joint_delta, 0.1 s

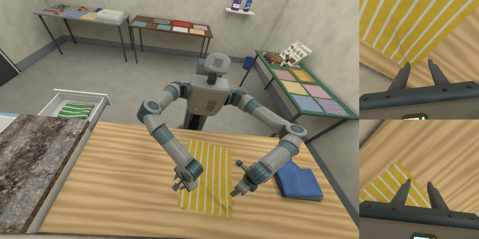R joints 112 19 -116 76 -68 85 -81, 694 -150 937, -3 -12 -99, -75 -66 11, 51. L joints 106 30 -102 85 99 -85 -83, 700 182 937, 9 2 -100, -69 73 -5, 56. Torso joints 591. Base. Camera 897 -216 1752, -63 3 -77, -9 99 11

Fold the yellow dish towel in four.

R523528501563520482632500 L515514499534520484628500 B500500500
